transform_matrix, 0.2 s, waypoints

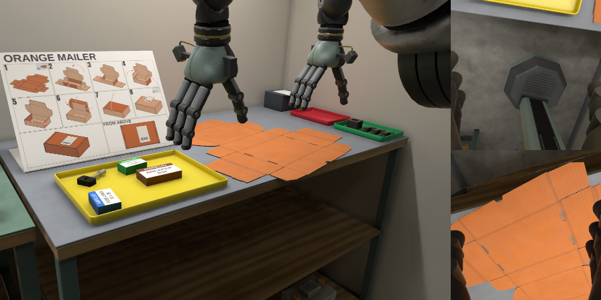R 559 -13 185, 0 0 -100, 0 100 0, 126, tips 0 -75 145, 23 74 147, 0 74 147, -23 74 147. L 430 353 185, 11 -9 -99, 25 -96 11, 126, tips 0 76 145, 23 -74 147, 0 -74 147, -23 -74 147. Base. Camera -157 633 367, 83 -44 -33, -45 -89 5
right matrix: -1.000 0.000 -0.002 0.559 0.000 1.000 -0.002 -0.013 0.002 -0.002 -1.000 0.185; gripper: 0.126; thumb: 0.000 -0.075 0.145; index: 0.023 0.074 0.147; middle: 0.000 0.074 0.147; ring: -0.023 0.074 0.147
left matrix: 0.962 0.253 0.107 0.430 0.262 -0.961 -0.086 0.353 0.081 0.110 -0.991 0.185; gripper: 0.126; thumb: 0.000 0.076 0.145; index: 0.023 -0.074 0.147; middle: 0.000 -0.074 0.147; ring: -0.023 -0.074 0.147
base: 0.000 0.000 0.000

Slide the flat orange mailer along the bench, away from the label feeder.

right matrix: -1.000 0.000 -0.001 0.559 0.000 1.000 -0.001 -0.013 0.001 -0.001 -1.000 0.185
left matrix: 0.921 0.353 0.164 0.436 0.375 -0.918 -0.129 0.369 0.105 0.181 -0.978 0.189
